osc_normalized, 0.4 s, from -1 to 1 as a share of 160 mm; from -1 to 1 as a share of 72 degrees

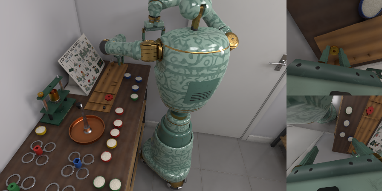R 237 158 374, 0 -1 -100, 0 100 -1, 110. L 531 317 51, 0 0 -100, -57 82 0, 29. Base. Camera -792 538 892, 71 -23 -67, -28 -96 4

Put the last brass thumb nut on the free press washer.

[0.000, 0.000, 0.000, 0.000, 0.000, 0.000, -1.00, -0.286, 0.402, 0.297, 0.000, -0.001, 0.084, 1.00, 0.000, 0.000, 0.000]
